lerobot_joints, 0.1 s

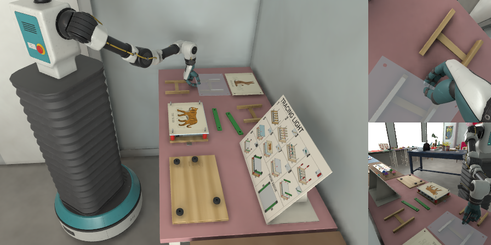R joints 45 13 42 6 -84 -134, 565 -423 24, 38 -54 -75, -43 61 -66, 1, tips 15 39 123, 23 56 124, 6 55 125, -10 43 56, -22 41 51. Torso joints 446. Base. Camera -745 -1116 906, 67 40 -62, 52 -86 1
{"j1.pos": 44.6, "j2.pos": 12.9, "j3.pos": 42.5, "j4.pos": 5.9, "j5.pos": -84.4, "j6.pos": -134.4, "grip.pos": 1, "thumb_x.pos": 15.2, "thumb_y.pos": 39.2, "thumb_z.pos": 123.0, "index_x.pos": 23.3, "index_y.pos": 55.8, "index_z.pos": 124.5, "middle_x.pos": 6.2, "middle_y.pos": 55.2, "middle_z.pos": 124.5, "ring_x.pos": -10.0, "ring_y.pos": 42.6, "ring_z.pos": 55.9, "little_x.pos": -21.6, "little_y.pos": 41.4, "little_z.pos": 51.1, "t1.pos": 446.4, "forward.pos": 0.0, "left.pos": 0.0, "turn_left.pos": 0.0}

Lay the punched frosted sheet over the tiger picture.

{"j1.pos": 36.7, "j2.pos": 10.6, "j3.pos": 54.7, "j4.pos": -2.4, "j5.pos": -82.0, "j6.pos": -130.7, "grip.pos": 0, "thumb_x.pos": 16.2, "thumb_y.pos": 45.9, "thumb_z.pos": 120.9, "index_x.pos": 22.3, "index_y.pos": 50.9, "index_z.pos": 123.5, "middle_x.pos": 6.2, "middle_y.pos": 50.8, "middle_z.pos": 122.1, "ring_x.pos": -10.1, "ring_y.pos": 43.2, "ring_z.pos": 55.6, "little_x.pos": -21.0, "little_y.pos": 40.6, "little_z.pos": 51.8, "t1.pos": 446.4, "forward.pos": -0.1, "left.pos": 0.0, "turn_left.pos": 0.0}
